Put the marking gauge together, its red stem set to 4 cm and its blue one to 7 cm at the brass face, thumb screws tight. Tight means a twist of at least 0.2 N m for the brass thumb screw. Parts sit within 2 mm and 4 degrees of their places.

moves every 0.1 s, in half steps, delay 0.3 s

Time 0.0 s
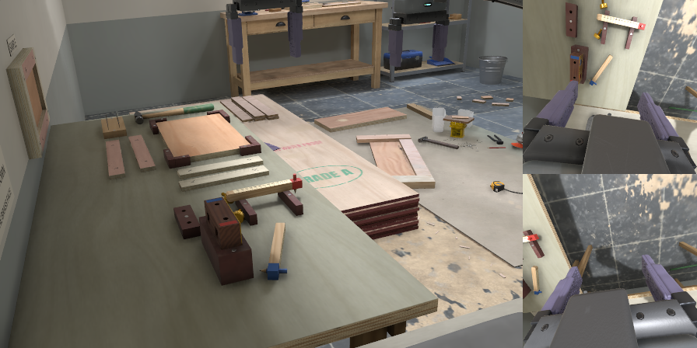C522 R578553520500600500595500533094e651529477 L499538471500600500595500533094e474447406

hold
R500494500 L500494500
R500480500e500482500 L500480500e500482500
R500466500e500464500 L500466500e500464500
R498462501e502458499 L500462500e501456502
R500472500e502466499 L500472500e501466502
R502486499e500482500 L500484500e500482500
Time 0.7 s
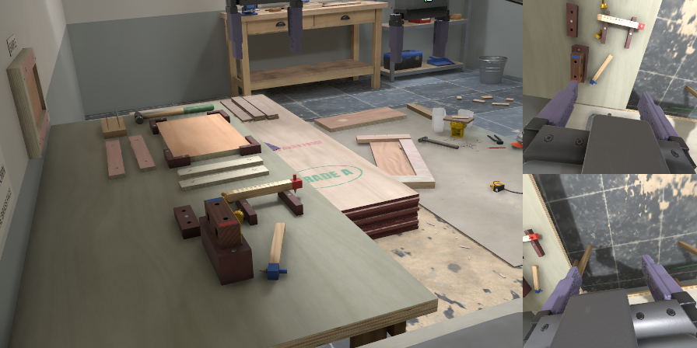C522 R578549520500600500595500533094e651525477 L499534471500600500595500533094e474444406

hold
hold
hold
R498498501
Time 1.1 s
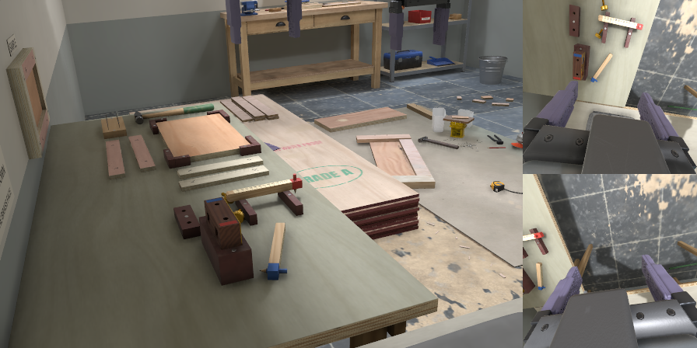C522 R578545520500600500595500533094e651521477 L499530471500600500595500533094e474439406

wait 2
Re508498514
hold
Re506500515
hold
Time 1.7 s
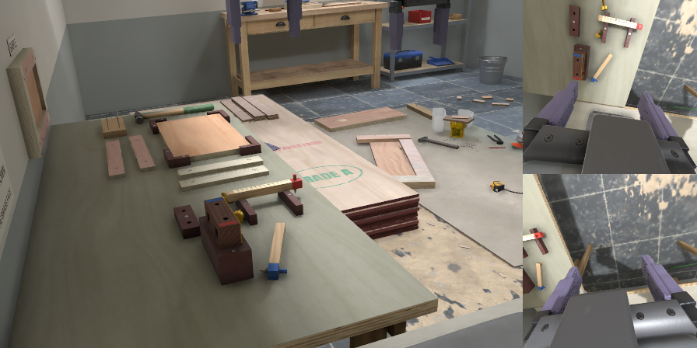C522 R577545520500600500595500533094e652521478 L499530471500600500595500533094e474439406

hold
hold
hold
B502500503
